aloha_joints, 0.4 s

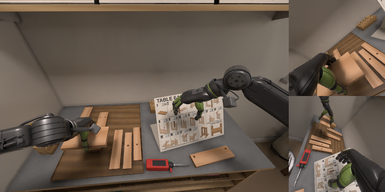R joints 49 74 -32 119 97 -75 -14, 404 -270 270, 1 0 -100, 59 81 0, 69, tips 15 5 124, 21 89 125, 4 89 125, -13 90 122, -27 91 108. L joints 91 52 -98 130 49 -73 77, 439 143 193, 2 0 -100, -99 15 -2, 86, tips 15 6 125, 21 -95 125, 4 -95 125, -13 -95 122, -28 -103 103. Torso joints 456. Base. Head -13 38. Camera 107 -19 638, 77 -17 -61, -22 -98 0
[1.597, 0.901, -1.705, 2.262, 0.861, -1.273, 1.341, 0.89, 0.015, 0.006, 0.125, 0.021, -0.095, 0.125, 0.004, -0.095, 0.125, -0.013, -0.095, 0.122, -0.028, -0.103, 0.103, 0.856, 1.286, -0.561, 2.076, 1.701, -1.303, -0.243, 0.72, 0.015, 0.005, 0.124, 0.021, 0.089, 0.125, 0.004, 0.089, 0.125, -0.013, 0.090, 0.122, -0.027, 0.091, 0.108, 0.456, 0.000, 0.000, 0.000, -0.222, 0.659]

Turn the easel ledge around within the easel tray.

[1.418, 1.077, -1.816, 2.230, 0.613, -1.060, 1.309, 0.74, 0.015, -0.025, 0.127, 0.021, -0.071, 0.125, 0.004, -0.087, 0.125, -0.012, -0.089, 0.122, -0.028, -0.103, 0.103, 0.859, 1.284, -0.560, 2.074, 1.702, -1.307, -0.243, 0.72, 0.015, 0.004, 0.124, 0.021, 0.089, 0.125, 0.004, 0.089, 0.125, -0.013, 0.090, 0.122, -0.027, 0.091, 0.108, 0.455, 0.000, 0.000, -0.001, -0.222, 0.659]
